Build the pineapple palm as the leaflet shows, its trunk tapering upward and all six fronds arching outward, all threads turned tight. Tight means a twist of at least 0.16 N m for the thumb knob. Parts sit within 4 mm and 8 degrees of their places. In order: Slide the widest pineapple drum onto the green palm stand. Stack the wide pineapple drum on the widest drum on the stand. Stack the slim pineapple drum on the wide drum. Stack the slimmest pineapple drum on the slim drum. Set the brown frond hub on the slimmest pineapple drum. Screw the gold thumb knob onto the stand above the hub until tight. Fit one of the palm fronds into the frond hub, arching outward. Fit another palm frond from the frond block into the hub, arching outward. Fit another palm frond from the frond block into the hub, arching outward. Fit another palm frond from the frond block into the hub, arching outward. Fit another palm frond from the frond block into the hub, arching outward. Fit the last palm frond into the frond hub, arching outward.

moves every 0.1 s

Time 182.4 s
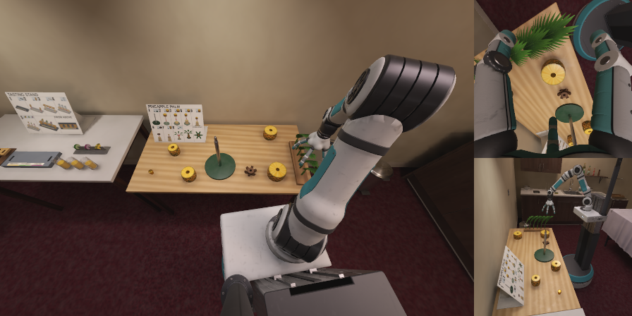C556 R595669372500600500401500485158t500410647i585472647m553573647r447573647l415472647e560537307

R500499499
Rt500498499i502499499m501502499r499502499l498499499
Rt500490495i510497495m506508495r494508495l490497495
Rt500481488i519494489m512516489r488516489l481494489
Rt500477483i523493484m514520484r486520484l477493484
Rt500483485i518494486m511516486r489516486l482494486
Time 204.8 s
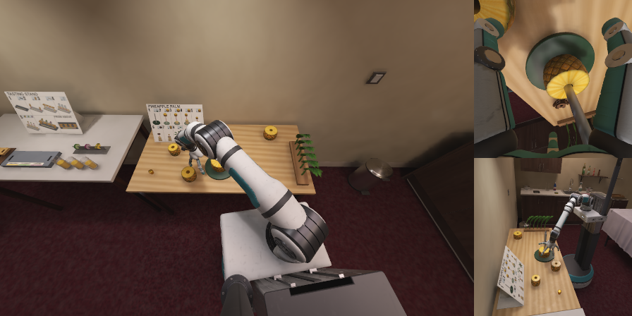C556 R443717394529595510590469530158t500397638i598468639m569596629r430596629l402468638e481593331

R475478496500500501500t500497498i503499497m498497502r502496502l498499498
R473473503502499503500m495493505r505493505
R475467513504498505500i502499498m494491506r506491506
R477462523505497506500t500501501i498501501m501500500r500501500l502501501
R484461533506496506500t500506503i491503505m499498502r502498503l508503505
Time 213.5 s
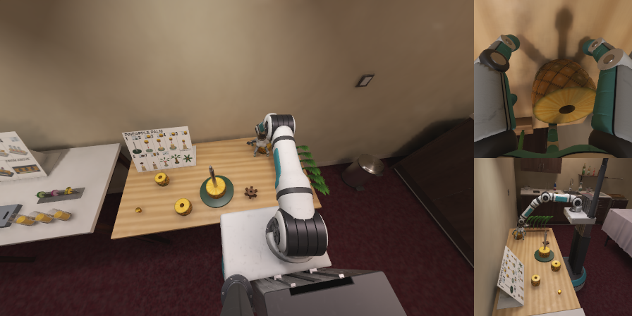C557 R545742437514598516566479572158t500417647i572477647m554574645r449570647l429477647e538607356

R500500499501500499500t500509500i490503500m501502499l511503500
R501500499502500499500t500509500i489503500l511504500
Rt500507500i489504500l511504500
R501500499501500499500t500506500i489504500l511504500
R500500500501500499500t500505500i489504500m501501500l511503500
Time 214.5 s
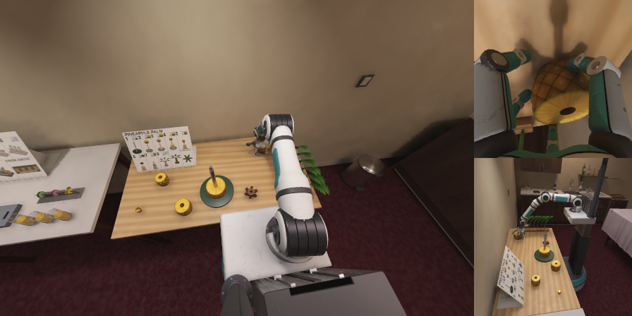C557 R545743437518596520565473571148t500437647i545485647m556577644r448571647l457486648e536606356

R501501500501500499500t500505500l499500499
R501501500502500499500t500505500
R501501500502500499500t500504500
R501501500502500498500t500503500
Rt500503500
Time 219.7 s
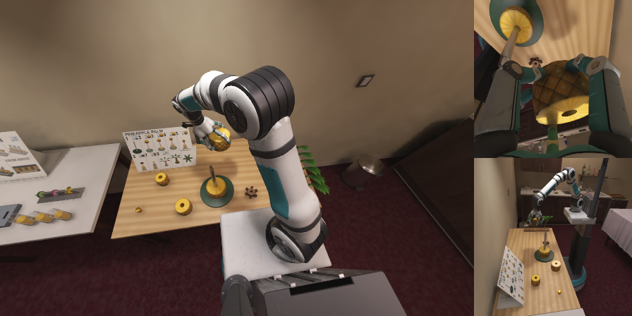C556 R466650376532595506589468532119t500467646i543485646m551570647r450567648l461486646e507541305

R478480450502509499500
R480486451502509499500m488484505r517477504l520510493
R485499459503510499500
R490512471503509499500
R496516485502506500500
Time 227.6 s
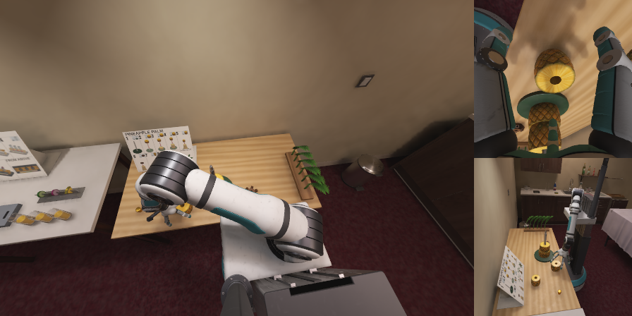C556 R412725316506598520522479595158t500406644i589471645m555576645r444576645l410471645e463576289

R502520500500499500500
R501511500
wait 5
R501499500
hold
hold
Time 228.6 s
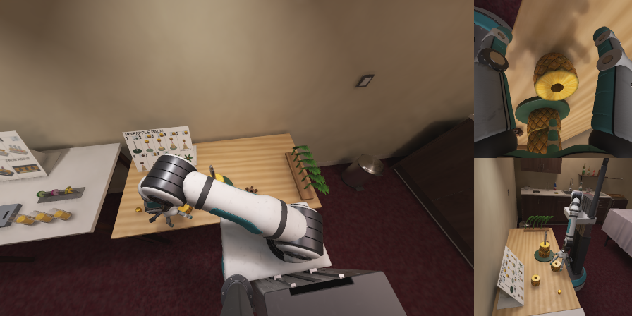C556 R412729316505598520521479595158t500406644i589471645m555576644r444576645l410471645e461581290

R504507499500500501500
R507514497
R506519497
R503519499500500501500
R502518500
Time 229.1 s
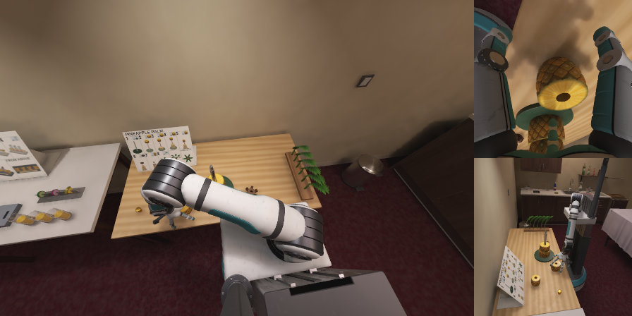C556 R414737316505598520521479595158t500406644i589471645m555576644r444576645l410471645e459586290

R500514500
R501508499
hold
hold
hold
Rt500505503i494502502m499498502r504494502l505501502
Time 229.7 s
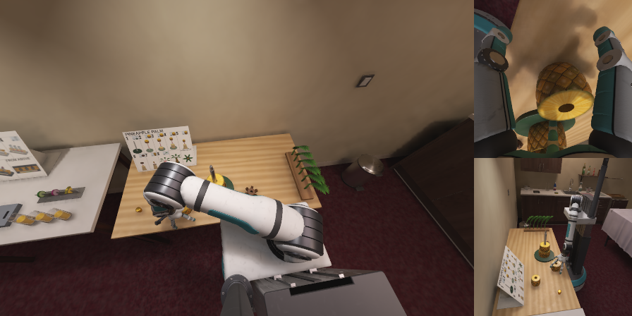C556 R414742315504598520521479595158t500406644i589471645m555576644r444576645l410471645e458590291

R500499500t500508503i491503502m496495503r506491502l509503502
R500500500501500499500t500511502i489503501m494492502r508490501l511504501
Rt500509500i490503500m493491501r506492500l510503500
R501499499501500500500t500505500i491503500m494491500r505493500l509503500
R501499500502500500500t500503500i491503500m494492500r505493500l509503500
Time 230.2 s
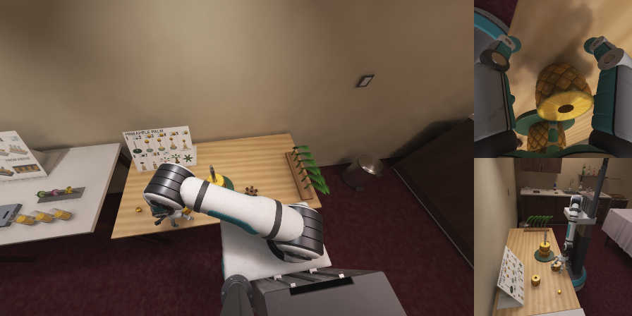C556 R414742316505598521521478595144t500419647i575476647m547566647r454563647l425476646e458591290

Rt500505500i490503500m494491500r506492500l510503500
R501500499501500500500t500508500i489503500m494491500r504495500l511503500
R501500499501500500500t500509500i489504500m501502500r499502500l511503500
R501500499502500500500t500509500i489504500l511504500
R501500499502500500500t500508500i489504500m501504500l511504500
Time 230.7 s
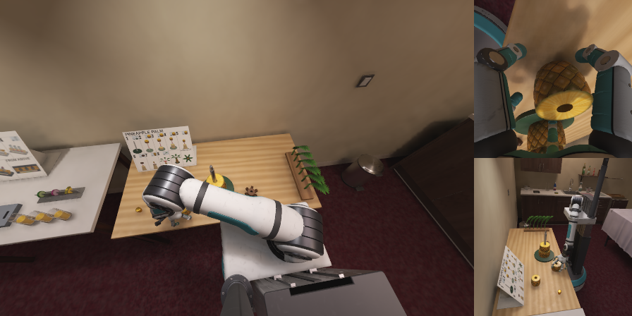C556 R414742316505597524521475594132t500430647i559481647m545562647r455560647l440480646e457591289

R501500499502500500500t500508500i489503500r500501500l511504500
R501500500t500508500i489503500l511503500
R502500500502500499500t500507500i489504500l511503500
R502500500t500506500i489504500l511504500
R501500499502500500500t500506500i489504500l511504500
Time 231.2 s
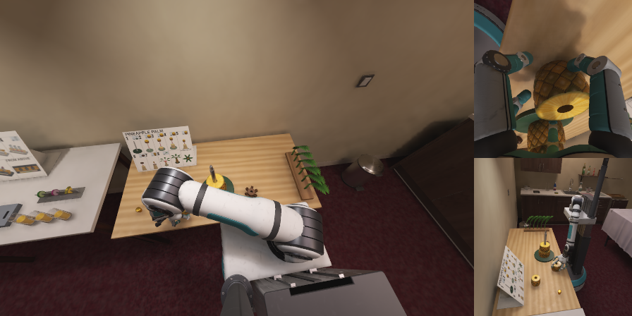C556 R414743316506596527521472594126t500441647i543486647m546563647r455561647l456486647e457592288

R501501499502500500500t500505500i488504500l511504500
R501501500502500500500t500507500i501500500l504501500
R502501500502500499500t500508500l499499500
R502501501503500499500t500510500i502499499
R501501501503500500500t500511500
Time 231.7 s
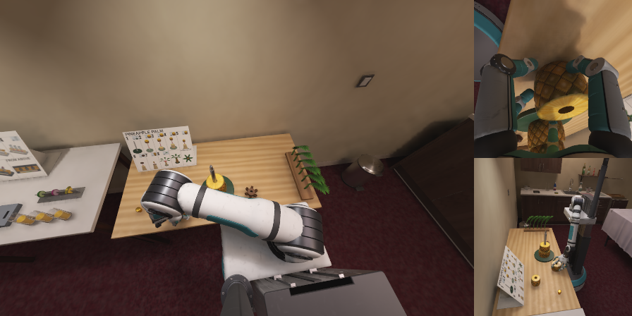C556 R414743316507595531520468592118t500452647i543486647m546563647r455561647l460487647e456593287

R501501500502500500500t500511500
R501501500502500499500t500511500
R501501500503500499500t500511500
R501501500503500500500t500511500
R501501500503500500500t500504499i498500499m499499500r501499500l502501499
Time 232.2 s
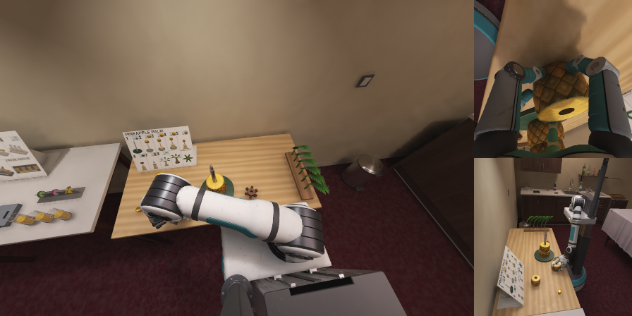C556 R414744316508593536520463591107t500468647i543486647m546563647r455562647l459486647e456595285

Rt500505497i490503498m493490502r507491502l511504497
Rt500510495i482506495m487481502r514481502l519506494
Rt500514493i478508492m483476501r518475500l522508491
Rm483478501r517477500l521508492
Rr516478500l520508492
hold
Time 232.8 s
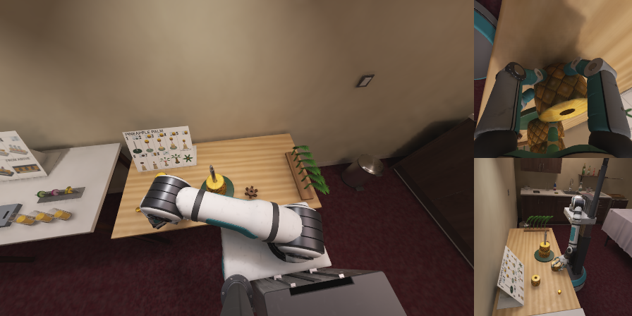C556 R414744316508592537520462590101t500471645i538487646m544560647r457559647l463487646e455596285

Ri481507493
hold
R501497500
R501488500
R501478500
R501469500
R501464499
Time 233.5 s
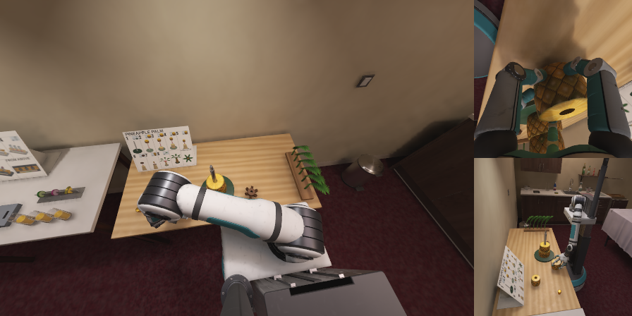C556 R414737316508593537520462590100t500471645i538487646m544559647r457558647l464487646e457589284

R500462499
R500463500t500512495i481508493m484481500r515480500
R497461501500502500500
R495458502500505501500
R495452506500507502500
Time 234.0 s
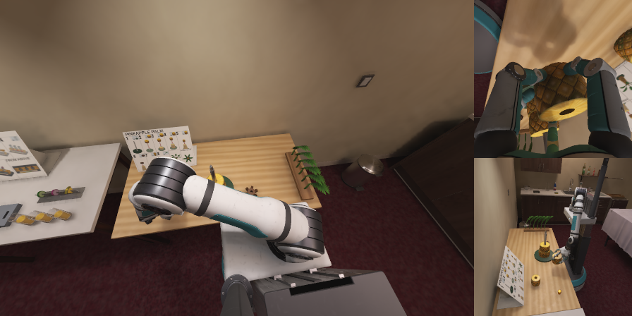C556 R413716317508593536524463590101t500471646i538487646m543559647r457558647l464487646e464573284

R497447511500510502500
R501446515500513502500
R506448518500514501500
R510449521500515501500t500511495m486481500l518509493
R514451523500516500500
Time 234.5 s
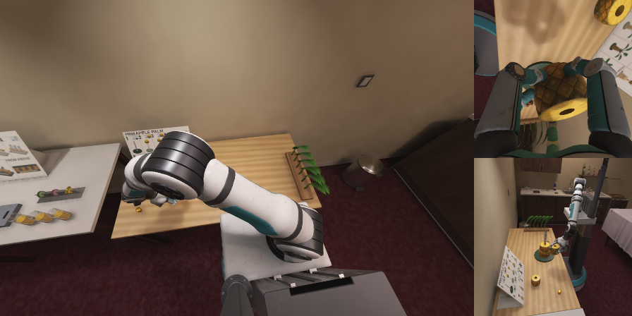C556 R414688325513594533546465582100t500471646i538487646m543559647r457558647l464487646e476557286

R519453523500517499500
R522454523500517499500
R525455523500518499500
R528457523500519498500
R531459522500519498500
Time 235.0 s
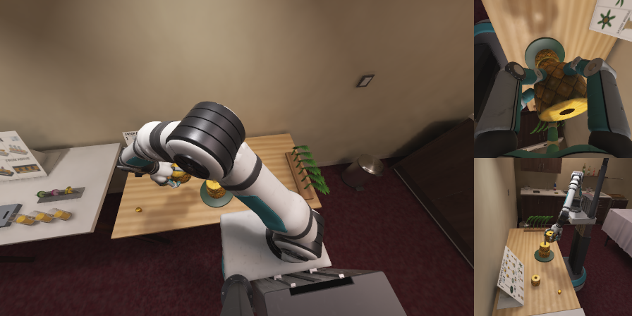C556 R426664338524594525570466563101t500470646i538487646m544559647r457558647l463487646e488546291

R534461521500519498500
R537463519500521497500
R539465518500522497500
R542472518500523497500
R543482516500523497500
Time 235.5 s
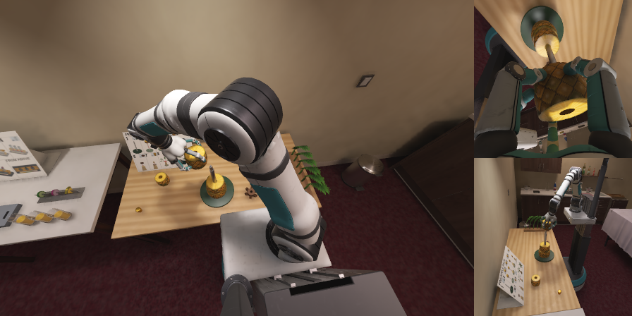C556 R447646349535593512588463530101t500470646i538487646m544559647r457558647l463487646e501539294

R534500511500518498500
R522515505501512498500t500511496i482508494m485482501r515481500
R511520501501506499500
R504515499
R502507499
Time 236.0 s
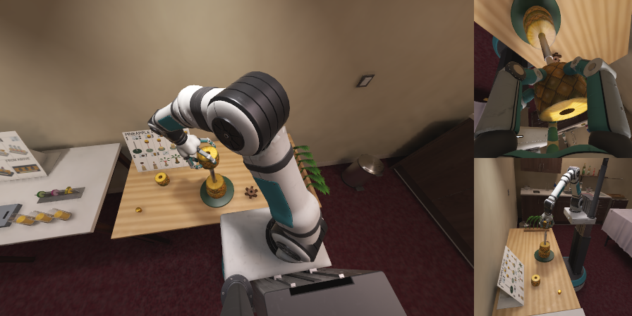C556 R457652352538593504592462512101t500470646i538487646m544559647r457558647l463487646e503539297

hold
hold
hold
R501506497501500499500
R502515496
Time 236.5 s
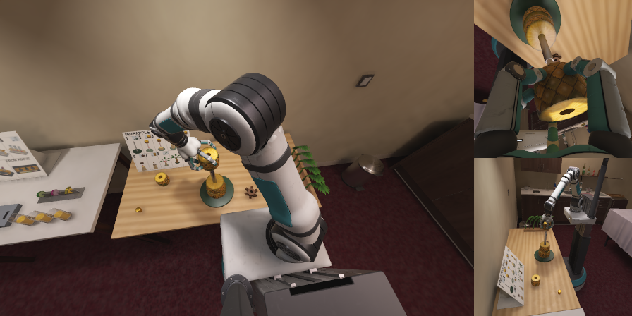C556 R457656352538592505592462512101t500470646i538487646m544559647r457558647l463487646e502540298

R502520497
R501521499
R502521499i481508493m485483500r514481499l518508493
R501521499
R501521498
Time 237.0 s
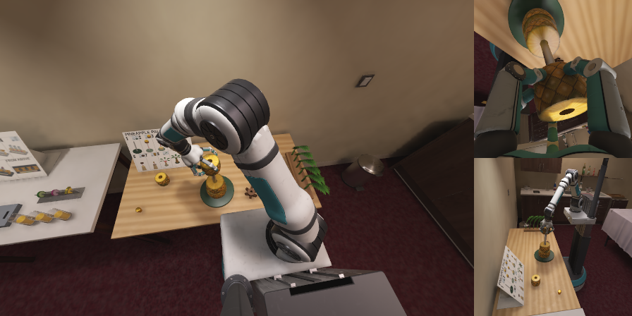C556 R457669352538592505591461512101t500470646i538487646m544559647r457558647l463487646e497544301

R501522498
R501527499
R502534499
R502537499
R502537499
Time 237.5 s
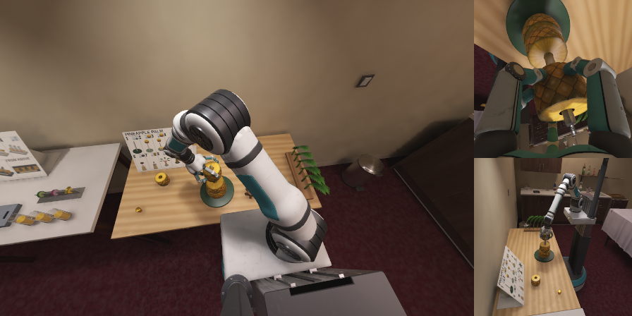C556 R458687352538592505591461512101t500470646i538487646m543559647r457558647l463487646e490552307

R502536499
R502534499
R502526499
R501517499
R502512499
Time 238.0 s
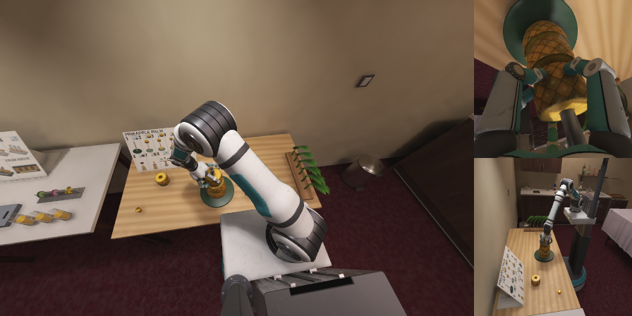C556 R458703352538592505592461512101t500470646i538486646m543559647r457557647l464486646e483562312

R502510499
R502505499
hold
Rt500510496m487483500r515483500l518510493
hold
R501499499t500508497i486506495m490488501r511487501l514508496
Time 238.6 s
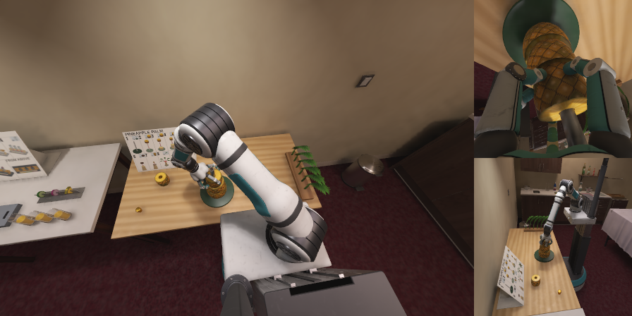C556 R458705352538592505592462512100t500470646i538486646m544559647r457557647l463486646e482564313

Rt500503499i495502499m496496501r503495501l505503499
R502498499t500499500i501500500m499500500r499500500l500499500
R502498499m500501500l500499500
Rt500499500r499500500l499500500
Ri500501500m500501500
Rt500498499i502500499m501502500r499502500l497500499
Rt500491500i509498500m504506500r497506500l491498500
Rt500482500i515497500m506509500r495509500l484497500
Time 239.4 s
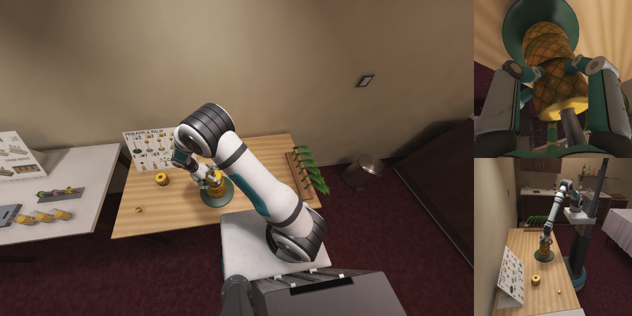C556 R458705352538592505591461512110t500465646i543484646m546563647r454561647l459484646e482564313

Rt500478500i515497500m506509500r495510500l484497500
Rt500478500i513497500m506509498r495509499l487497500
Rt500483500i510497500m505508496r495508497l489497500
Rt500486500i510497500m506508494r494508495l489497500
Rt500488500i511497500m507509493r494509494l489497500
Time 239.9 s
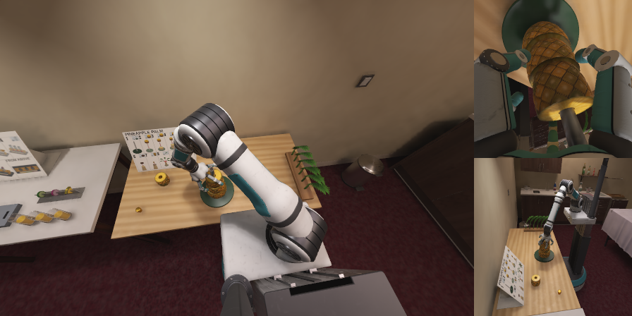C556 R458705352539592505591461512153t500434647i562480646m556577643r445575644l438480647e482564313

Rt500489500i511496500m507510492r493509493l489497500
Rt500490500i510497500m506509493r494509493l490497500
R501497499m504505495r496505496
R501488499m501502498r499502499
R499478499m499499501r500499501
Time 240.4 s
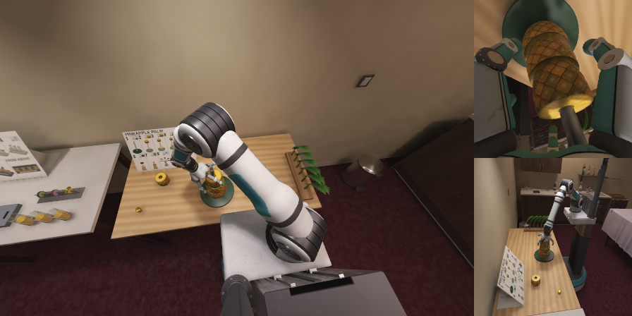C556 R458703352539592505591461512158t500421647i575476647m563587635r438585637l425476647e483563312

R494472498r501498502
R490471497m498498502r502498502
R484472497m498498502r502498502
R480475497m498497502r502497502
R477478497m498497502r502497502
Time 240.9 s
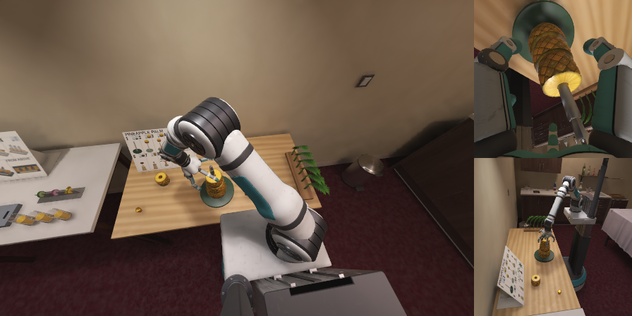C556 R450689351538592506591461512158t500421647i575476647m561585637r440583639l425476647e485557307

R476480497m498497502r502497502
R475480496m499497502r502498502
R475480497499500500500t500497500i498500500m501500500r501499501l502500500
R476478504497498499500t500501500i495501500m499498502r502497502l505501500
R479477514495497499500t500504500i492502500m497496504r504494504l508502500
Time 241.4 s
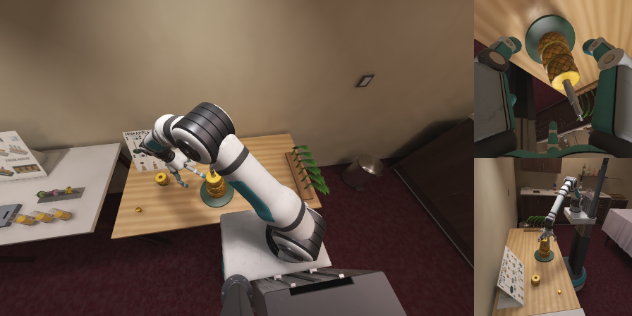C556 R436677351539592504591461514158t500419647i573476647m560582639r442580642l427476647e482559305

R488482531494496503500t500508500i490503500m494493506r506492505l510503500
R499491547493495507500t500507500i490503500m493491506r506491504l510504500
R509500554495495509500i495502500m493491504r506492502l505502500
R514506553497496509500t500503500i496502500m493491502r506492501l504501500
R517510551499496510500t500503500i498501500m495492501r506492500
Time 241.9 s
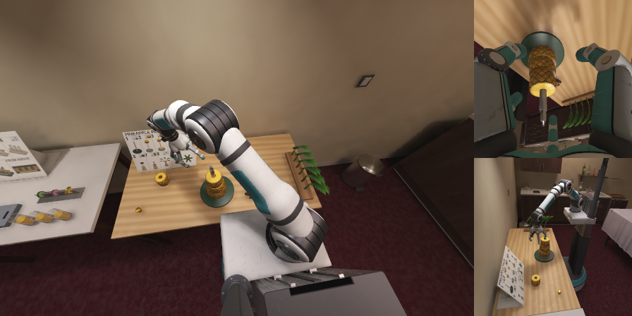C556 R435674374529596497593473525144t500429647i562480647m551570646r451567647l438480647e485565317

R520514549501496510500t500504500m495493500r506492500
R523518547502497510500t500505500m495492500r506492500
R525522543502497509500t500506500m494492500r506492500
R524526536502497507500t500499500m493491500r506492500
R520527527502497506500t500499500m493491500r503496500
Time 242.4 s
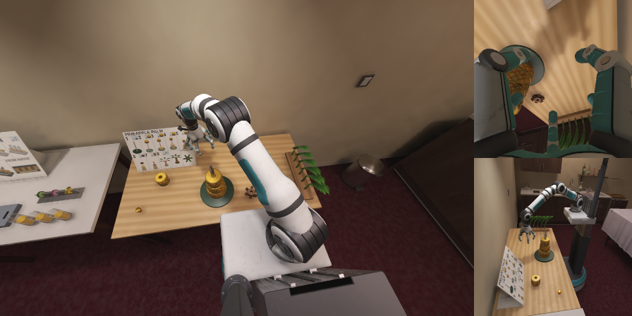C557 R446686399512599499594488531120t500435647i561480647m542558647r460555647l439480647e493572330

R515523516t500500499m497496500r502497500
R509516507501499502500t500503500m498497500
R504508501t500501500i496501500m498497500r502497500l504502500
Rt500506501i489504500m493490500r507490500l511504500
Rt500499500i499500500m499499500r500499500l500501500
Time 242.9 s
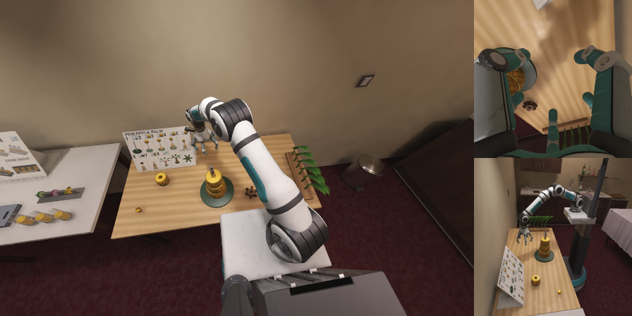C557 R450694404509600501594492533108t500436647i557482647m536550647r464550647l443481647e494576334

Rt500501500i504499500m501502500l496499500
Rt500499500m503504500
B499503500
B497508500
Rr500501500 B495514500
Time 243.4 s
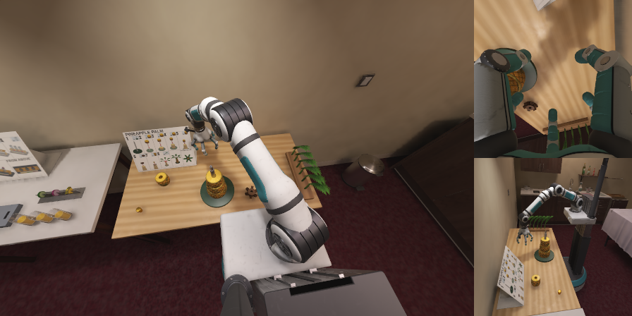C557 R449694404508600501594492533110t500437647i560481647m537551647r463551647l440481647e493576333

B494519500
B492524500
B490529500
B489534500
B487539500
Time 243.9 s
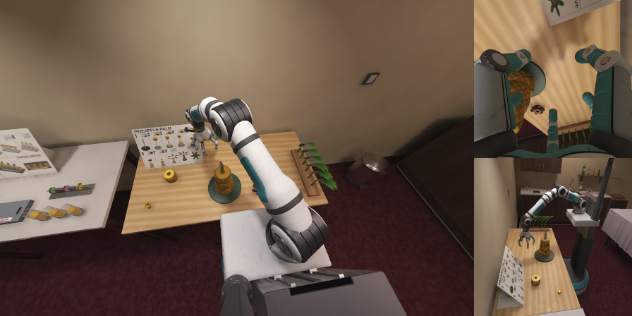C557 R449694404509600501594492533110t500437647i560481647m537551647r463551647l440481647e494576333

B486542500
B485545500
B484548500
B483550499
B483551500
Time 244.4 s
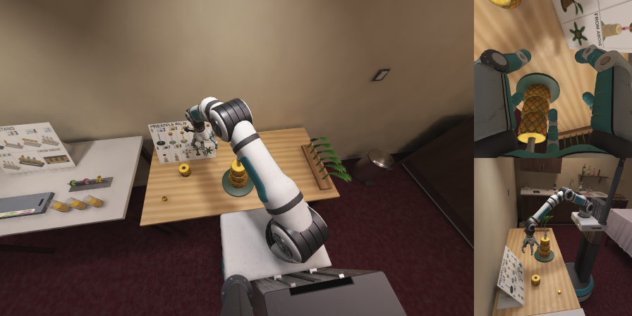C557 R450694404509600501594491533110t500437647i560481647m537551647r463551647l440481647e494576333

B483552500
B483552500
B483551500
B483550500
B484549500
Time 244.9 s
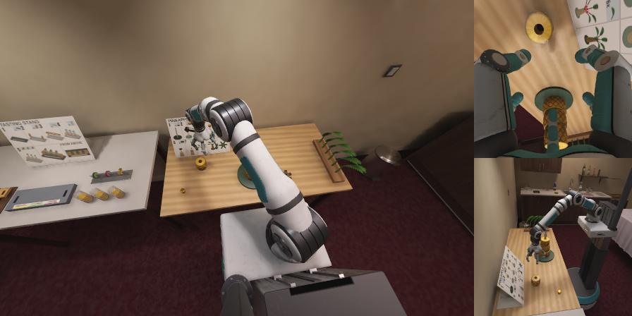C557 R450694404509600501594491533110t500437647i560481647m537551647r463551647l440481647e494576334

B485547500
B485544500
B486540500
B488536500
B490532500
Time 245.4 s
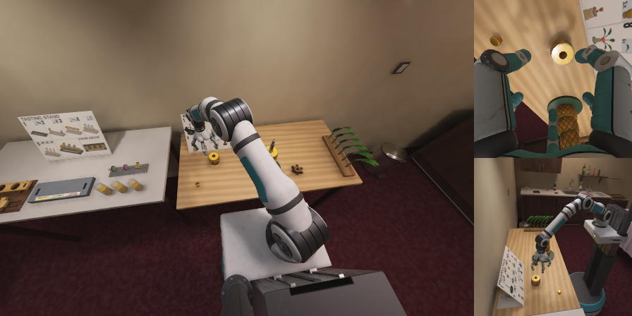C556 R450694405509600501594491533110t500437647i560481647m537551647r463551647l440481647e495576334

B491528499
B492522499
B494517500
B496511501
B498506500
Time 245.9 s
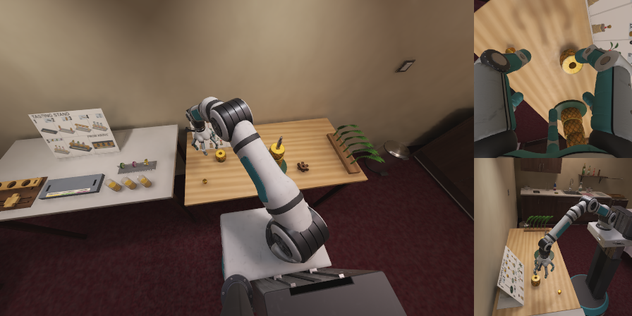C556 R450694405509600501594491533110t500437647i560481647m537551647r463551647l440481647e495576334

hold
hold
hold
hold
R502499500
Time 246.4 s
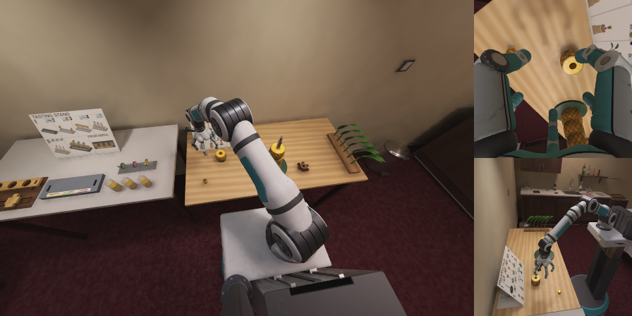C557 R450694404509600501594492533110t500437647i560481647m537551647r463551647l440481647e494576334

R508501508
R516504517501499501500
R524511526500496503500
R529519531499493504500
R528530525499491505500
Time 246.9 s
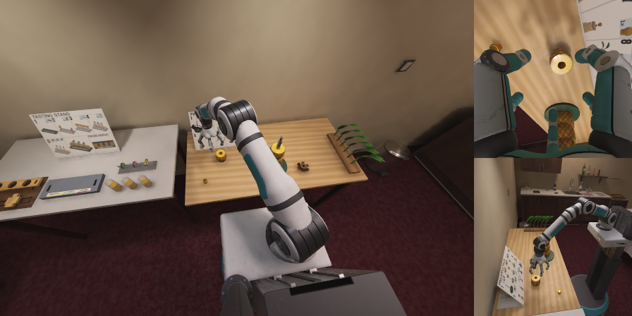C556 R459699415505600501592495538110t500437647i560481647m537551647r463551647l440481647e499582340

R522537515499491505500
R514537507500494503500
R507534502
R502533500501500501500
R501533499
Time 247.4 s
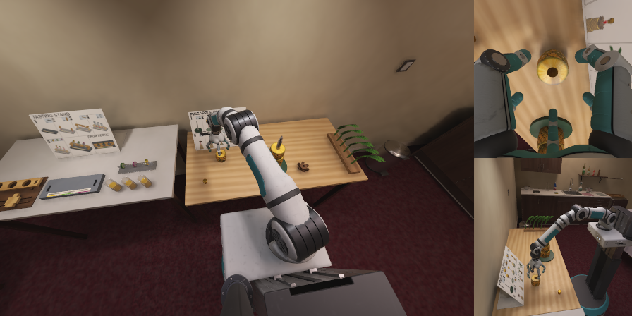C557 R465720420500600500589500546110t500437647i561481647m537551647r463551647l440481647e502597346

R501526499
R501518499
R501509499
hold
hold
hold
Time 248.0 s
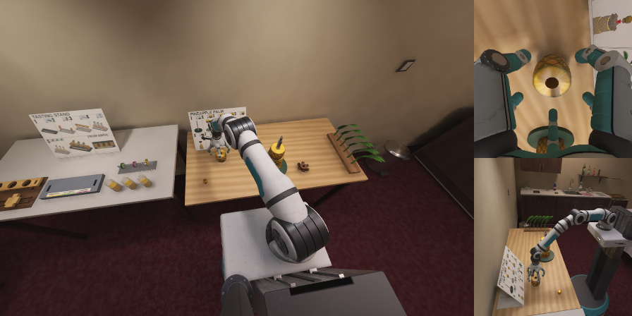C557 R465729420500600500589500546110t500437647i561481647m537551647r463551647l440481647e501604347

hold
R505506498
R509514496
R508519496
R504519499
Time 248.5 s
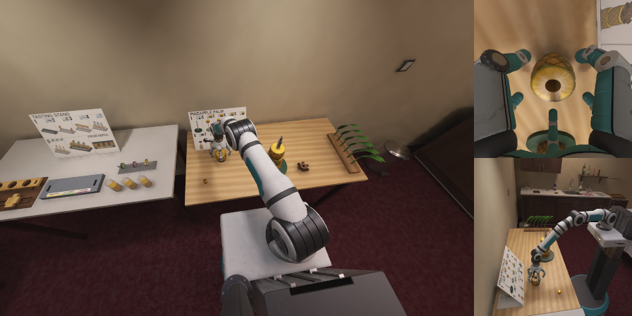C557 R467735419500600500589500546110t500437647i561481647m537551647r463551647l440481647e502607348

R502518499
R501514499
R501508499
hold
hold
hold
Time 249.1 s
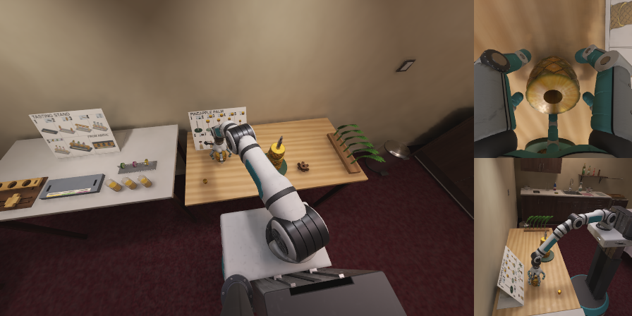C557 R467741419500600500589500546110t500437647i560481647m537551647r463551647l440481647e502613348

Rt500501500i498500500m499499500r501499500l502500500
Rt500505500i495501500m497496500r503496500l505501500
Rt500508500i492503500m495493500r505493500l508503500
Rt500510500i490503500m494491500r506491500l510503500
Rt500511500i489504500m493490500r507491500l511504500
Rt500511500i489504500m493490500r507490500l511504500
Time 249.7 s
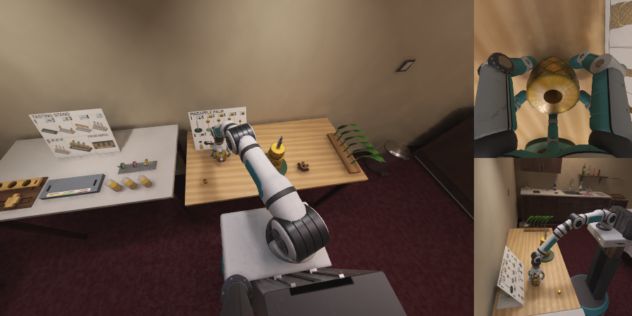C557 R467741419500600500589500546085t500449647i549484647m530541647r470541647l451484647e502613348

Rt500511500i489504500m493490500r507490500l511504500
Rt500499500i500499500m493491500r507490500l511504500
Rt500504499i495501499m497496499r503496499l505501499
Rt500512497i485505496m491488496r508488496l514504496
Rt500520494i475509492m486482492r513482492l522508492
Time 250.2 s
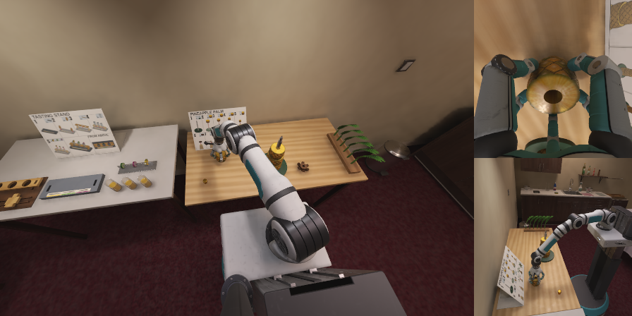C557 R467741419500600500589500546076t500452647i546485647m527537647r473537647l456485647e502613348

Rt500521494i473509491m484479491r515480491l524509491
Rr515480491
Rt500518495
Rl523508492
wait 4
R501497499
hold
hold
hold
R501487499
